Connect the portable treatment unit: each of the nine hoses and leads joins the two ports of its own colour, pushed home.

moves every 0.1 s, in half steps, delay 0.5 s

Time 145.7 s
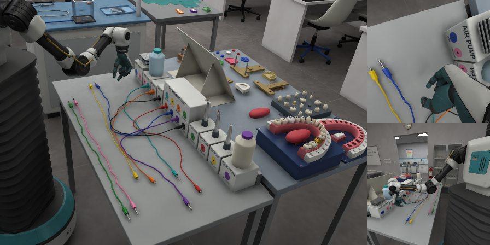C534 R441730687471575440544566561013t515527624i515566625m507544574r490541565l478539560e403691635

R486496499508466514500
R487494500510466515500
R487494500512466514500
R487496500511466512500
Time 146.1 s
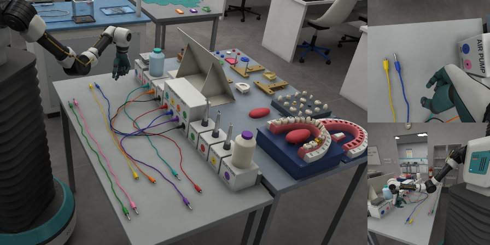C534 R439730687478574437519567572013t515527624i515566625m507544574r490541565l478539560e404690635

R486496499511464512500
R487496500512464514500
R488496500512466514500
R487496498514466513500
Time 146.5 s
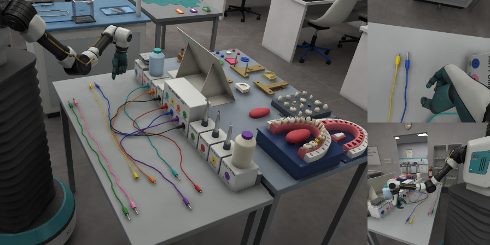C534 R437730687486576437492563577013t515527624i515566625m507544574r490541565l478539560e405690634

R486494499516466512500
R486496499516466512500
R487496498516468512500
R487496498516468512500
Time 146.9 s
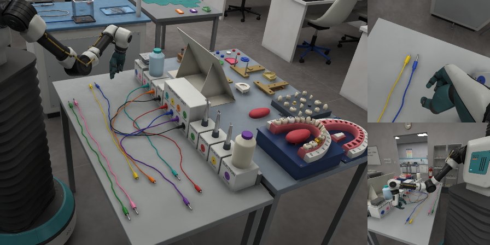C534 R435730688495580441467554577013t515527624i515566625m507544574r490541565l478539560e406690633

R488496500517466511500
R487496498517466511500
R487496498519468510500
R489496497519468510500
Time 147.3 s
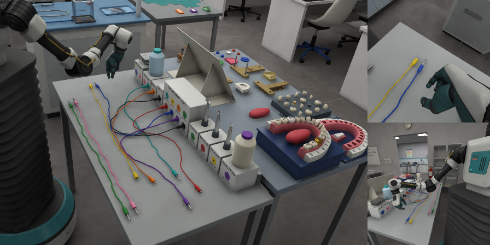C534 R433730688502587450441541570013t515527624i515566625m507544574r490541565l478539560e407690631

R489496497519468510500
R487496498519468510500
R487496498521470509500
R489496497521470509500
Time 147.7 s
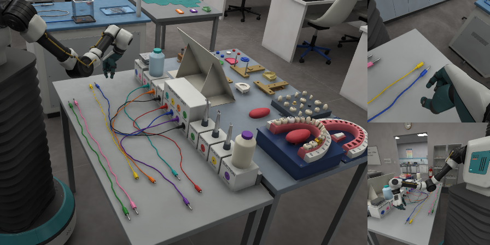C534 R431730689505592462423528557013t515527624i515566625m507544574r490541565l478539560e409690628

R489498497521470509500
R490498499524468510500
R490498499524470510500
R490498499524470510500
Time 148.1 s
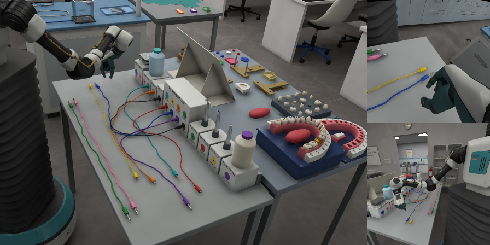C534 R429730689505597475411516543013t515527624i515566625m507544574r490541565l478539560e410690626

R489498497525470509500
R489498497524472507500
R492498498524474507500
R493498499515484506500
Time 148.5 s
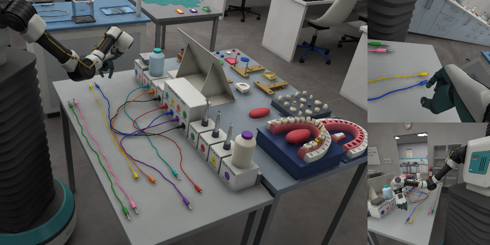C534 R427730689503600492403504523013t515527624i515566625m507544574r490541565l478539560e412690623

R496498497505494502500
hold
hold
hold
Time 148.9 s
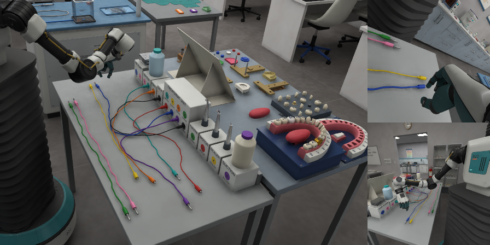C534 R425731690495599511400495500013t515527624i515566625m507544574r490541565l478539560e414689619

R495498498511488503500
R493500499522478506500
R490500499527472508500
R490500499527472508500
